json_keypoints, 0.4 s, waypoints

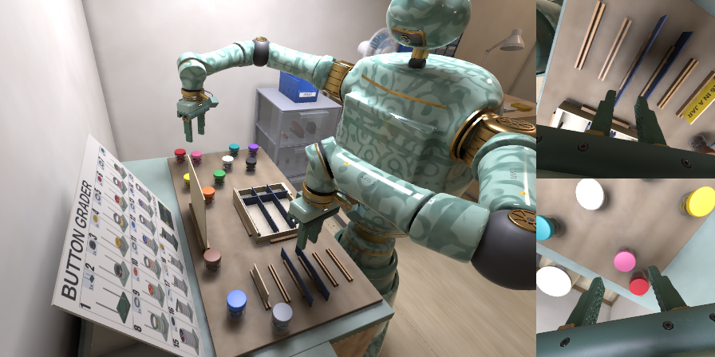R 515 -401 131, 0 0 -100, 76 65 0, 58. L 403 118 88, 0 -1 -100, 98 18 0, 26. Base. Camera 729 470 552, -42 -72 -55, -89 45 9
{"right": {"points": [514.8, -401.1, 250.5, 485.5, -426.3, 130.4, 544.5, -375.2, 130.7]}, "left": {"points": [402.0, 118.7, 208.2, 425.3, 122.2, 88.3, 379.8, 113.9, 88.1]}, "base": [0.0, 0.0, 0.000]}

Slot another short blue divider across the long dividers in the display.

{"right": {"points": [514.7, -400.9, 250.7, 485.4, -426.2, 130.6, 544.4, -375.2, 130.9]}, "left": {"points": [405.9, 161.8, 193.4, 429.4, 160.4, 73.5, 383.3, 163.9, 73.3]}}
